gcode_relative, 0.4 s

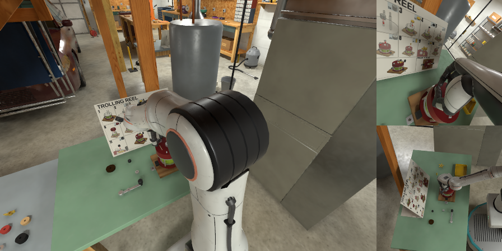R 580 -105 139, 3 -3 -100, 55 -83 4, 1, tips 24 50 155, 26 81 157, 9 62 96, -14 57 87, -30 57 78. Base. Camera 12 108 722, 64 -43 -63, -56 -83 0

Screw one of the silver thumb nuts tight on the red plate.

G91 G1 X-0.5 Y1.6 Z0.4 A0.1 B-0.2 C-41.0 S0.0
M100 (middle) 0.1 1.1 -6.1
M100 (ring) 0.3 1.6 -5.3
M100 (little) -1.3 1.9 -4.4
